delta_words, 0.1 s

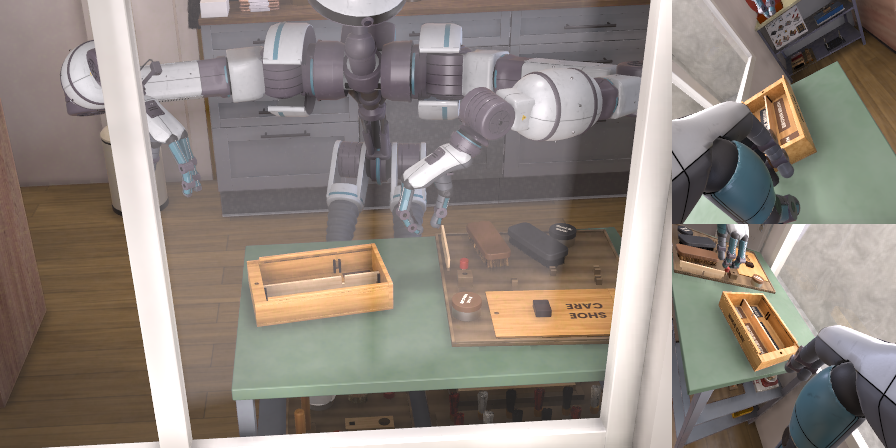R -367 796 1731, 1 100 0, 72 0 -69, 119, tips 21 -14 152, 30 130 154, 6 130 155. L 148 888 1669, 0 100 -2, 96 1 29, 22, tips 21 -37 153, 30 -79 155, 6 -79 154. Camera 1002, -2 47 88, 100 4 0

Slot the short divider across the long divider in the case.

R right 0 tipaway 0t500500500m500500500 L right 25 down 2 away 11 tipaway 1 cw 10 close 1t500500500i500500500m500500500
